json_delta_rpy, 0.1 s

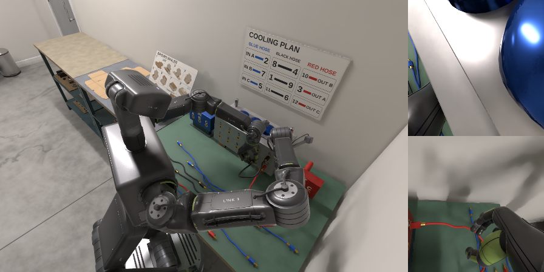R 504 -242 197, 16 10 -98, -26 -96 -14, 31, tips 15 24 124, 24 69 125, 6 69 125, -10 40 66, -22 39 59. L 541 -10 75, 22 -48 -85, 32 -79 53, 21, tips 15 -30 124, 24 -65 125, 6 -65 125, -10 -41 62, -21 -40 56. Base. Camera -1 -513 922, 33 63 -70, 90 -45 2

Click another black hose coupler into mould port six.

{"left": {"grip": 0.34, "thumb": {"thumb_x": -0.4, "thumb_y": -1.4, "thumb_z": -0.9}, "middle": {"middle_x": 0.1, "middle_y": 1.1, "middle_z": -0.8}, "little": {"little_x": -0.1, "little_y": -1.0, "little_z": 1.4}}}
